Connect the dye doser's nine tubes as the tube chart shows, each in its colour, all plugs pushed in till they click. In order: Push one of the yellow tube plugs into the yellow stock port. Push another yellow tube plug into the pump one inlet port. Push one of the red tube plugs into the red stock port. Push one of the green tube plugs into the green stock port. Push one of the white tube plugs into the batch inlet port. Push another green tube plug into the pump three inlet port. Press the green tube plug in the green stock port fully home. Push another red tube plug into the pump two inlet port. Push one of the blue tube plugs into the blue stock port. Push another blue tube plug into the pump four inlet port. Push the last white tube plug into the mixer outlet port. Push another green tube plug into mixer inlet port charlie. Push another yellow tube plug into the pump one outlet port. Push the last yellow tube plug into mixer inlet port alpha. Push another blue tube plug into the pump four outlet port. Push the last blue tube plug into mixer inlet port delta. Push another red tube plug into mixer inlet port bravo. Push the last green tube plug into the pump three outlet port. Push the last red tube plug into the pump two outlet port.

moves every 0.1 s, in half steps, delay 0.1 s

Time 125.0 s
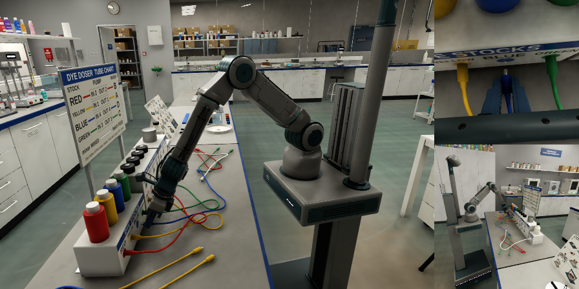C521 R436642433453588500500500600014e513521456

R480500502
R480498500
R476498499
R472498501
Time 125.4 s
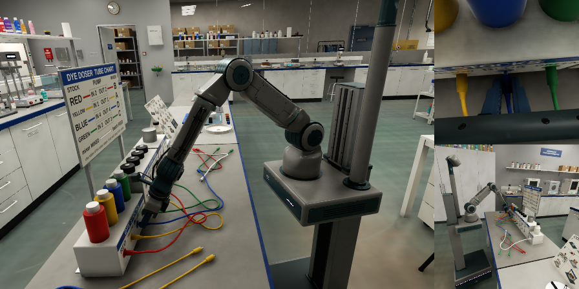C521 R432642433453588501500499600014e511523458

R472498499498500504500
R482500500
R492498499
R502498500
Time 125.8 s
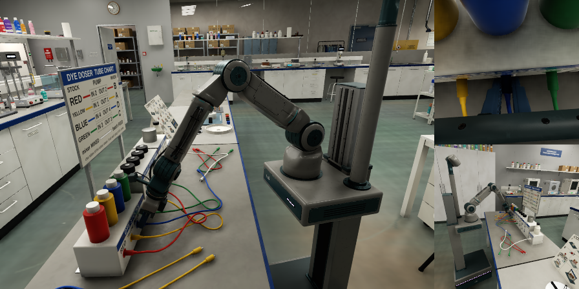C521 R431642433454589500500500600014e509524460

R504498500
R504498500
hold
hold
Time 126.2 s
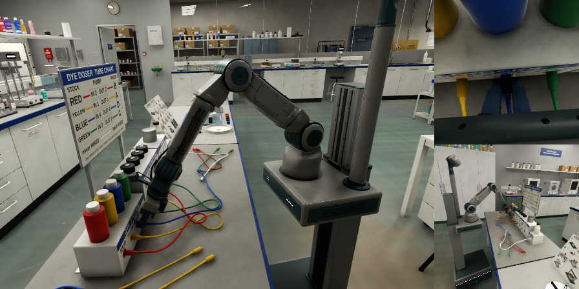C521 R431642433452588500500500600014e511523458

R502498502500502500514
hold
hold
hold
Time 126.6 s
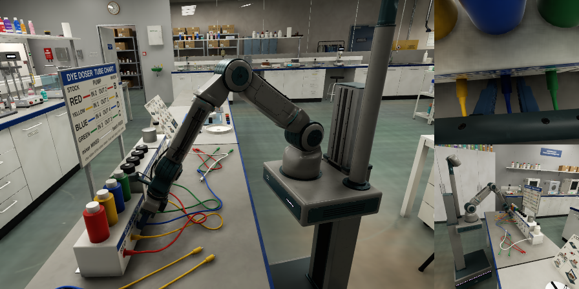C521 R431642433452588500501501600028e511523458

R502490498
R506470499
R511460507
R516466522500504500503
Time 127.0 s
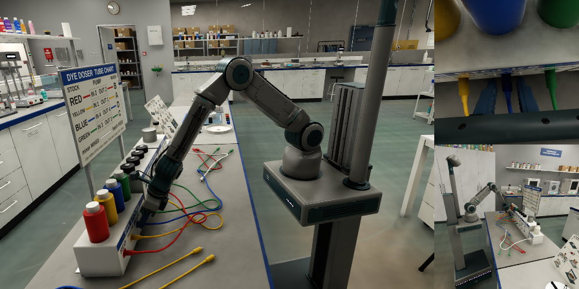C521 R432639433452588500501500600028e512521459

R523480549500512498500
R531488582500524498500
R538492611500532500500e531468510
R541496621500536500500
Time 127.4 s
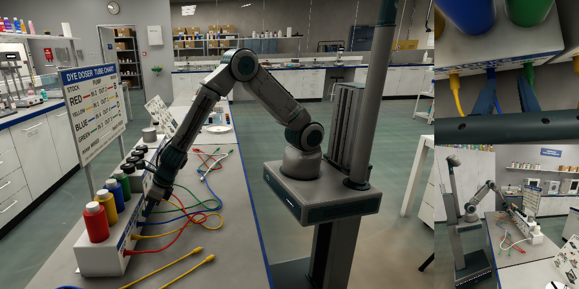C521 R435634439453588503506500600031e517515462

R540500623500536498500
R538500623500536498500
R538500625500536498500
R538500623500536500500
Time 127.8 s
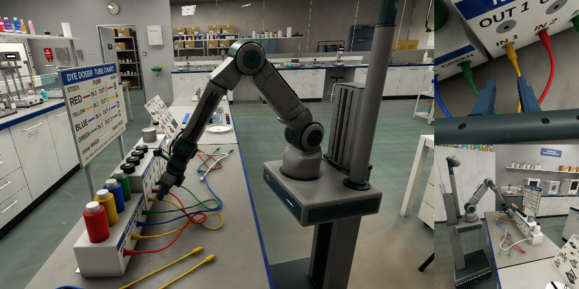C521 R444634467456588515533500594031e522510464

R538502623500536498500
R539500621500536498500
R538500625500536498500
R538500625500536500500e494496538
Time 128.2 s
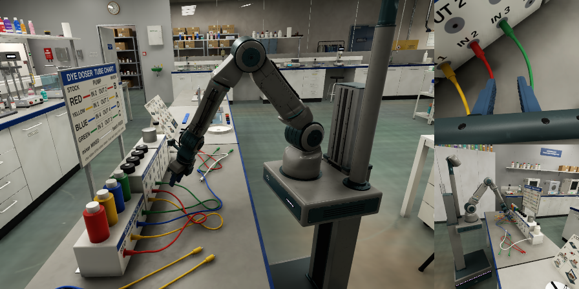C521 R452634492462589526556500583031e523508468

R538502623500536500500e491498543
R536506623500536500500e487502547
R536510623500536498500
R537516621500534498500
